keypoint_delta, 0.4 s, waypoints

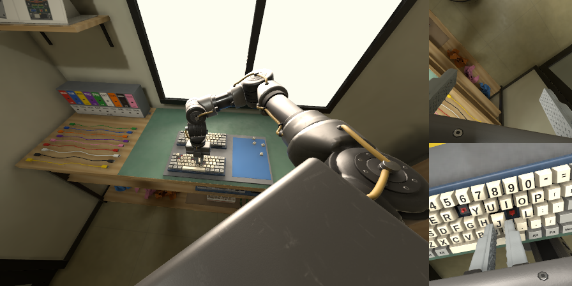R -76 617 394, -2 99 -15, 100 1 -9, 13. L -584 262 2, 0 100 0, -84 0 -54, 110. Head -33 50. Camera 1457, 0 77 64, 100 0 0

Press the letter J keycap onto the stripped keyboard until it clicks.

R501504500489501502509501500 L500500500
